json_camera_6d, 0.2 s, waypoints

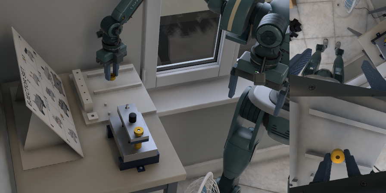R -123 -81 1796, -4 77 64, 69 -44 57, 28. L 274 12 1207, -4 76 65, -85 -37 38, 110. Base. Camera 1171, 4 -76 -65
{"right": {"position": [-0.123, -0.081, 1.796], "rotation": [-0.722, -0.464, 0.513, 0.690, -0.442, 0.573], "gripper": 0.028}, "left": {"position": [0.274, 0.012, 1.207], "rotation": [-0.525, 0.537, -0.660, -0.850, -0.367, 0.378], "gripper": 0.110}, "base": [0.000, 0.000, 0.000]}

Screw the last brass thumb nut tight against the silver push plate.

{"right": {"position": [-0.100, -0.061, 1.705], "rotation": [-0.988, -0.123, 0.094, 0.152, -0.633, 0.759], "gripper": 0.001}, "left": {"position": [0.273, 0.013, 1.206], "rotation": [-0.525, 0.537, -0.660, -0.850, -0.367, 0.378], "gripper": 0.110}, "base": [0.000, 0.000, 0.000]}
